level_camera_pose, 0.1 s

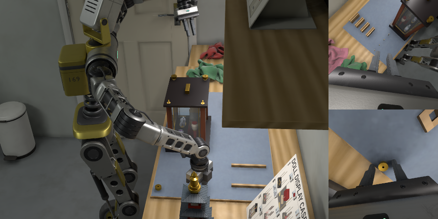R 66 1158 1221, 0 100 0, 62 0 79, 46. L 81 830 1978, 19 87 -46, -92 0 -38, 20. Base. Camera 1186, -3 54 84, 100 6 0
R517789555500600500562500579046 L520708745519587454408500462020 B500500500

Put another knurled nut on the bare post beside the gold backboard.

R517789555500600500562500579006 L520708744
